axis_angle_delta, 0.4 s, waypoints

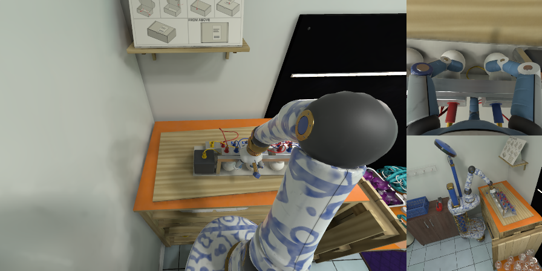R 442 -68 969, 25 0 -97, 47 88 12, 46, tips 0 -31 133, 27 15 133, -27 15 133. Base. Head -3 46. Camera 21 147 1597, 70 -4 -72, -5 -100 0

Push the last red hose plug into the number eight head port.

position: 0.0 0.1 1.1; rotation: -0.99 -0.11 -0.01 0.5; gripper: 4.6; thumb: 0.0 0.0 0.0; index: 0.0 0.0 0.0; middle: -0.1 0.0 0.0
base: 0.0 0.0 0.0
head: 0.0 0.1
